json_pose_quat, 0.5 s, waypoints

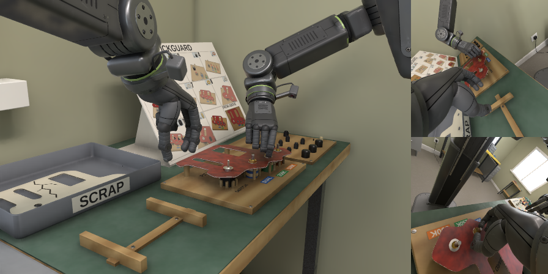R 446 -75 30, -5 5 -100, -77 63 7, 5, tips 15 26 90, 15 51 91, 5 36 62, -8 34 55, -18 33 50. L 384 179 108, 0 0 -100, -38 92 0, 40, tips 13 -13 104, 20 -66 105, 6 -65 105, -8 -34 56, -18 -33 50. Base. Camera -68 461 273, 78 -57 -26, -59 -81 1
{"right": {"position": [0.446, -0.075, 0.030], "rotation": [0.013, 0.427, -0.904, -0.031], "gripper": 0.005, "thumb": [0.015, 0.026, 0.090], "index": [0.015, 0.051, 0.091], "middle": [0.005, 0.036, 0.062], "ring": [-0.008, 0.034, 0.055], "little": [-0.018, 0.033, 0.050]}, "left": {"position": [0.384, 0.179, 0.108], "rotation": [0.002, 0.194, -0.981, 0.000], "gripper": 0.040, "thumb": [0.013, -0.013, 0.104], "index": [0.020, -0.066, 0.105], "middle": [0.006, -0.065, 0.105], "ring": [-0.008, -0.034, 0.056], "little": [-0.018, -0.033, 0.050]}, "base": [0.000, 0.000, 0.000]}

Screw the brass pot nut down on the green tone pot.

{"right": {"position": [0.447, -0.079, 0.030], "rotation": [-0.004, -0.062, -0.997, -0.034], "gripper": 0.001, "thumb": [0.014, 0.028, 0.090], "index": [0.015, 0.050, 0.090], "middle": [0.005, 0.036, 0.060], "ring": [-0.008, 0.034, 0.052], "little": [-0.018, 0.033, 0.048]}, "left": {"position": [0.383, 0.178, 0.108], "gripper": 0.039, "index": [0.020, -0.065, 0.105], "middle": [0.005, -0.066, 0.105], "ring": [-0.009, -0.034, 0.056], "little": [-0.017, -0.033, 0.050]}}
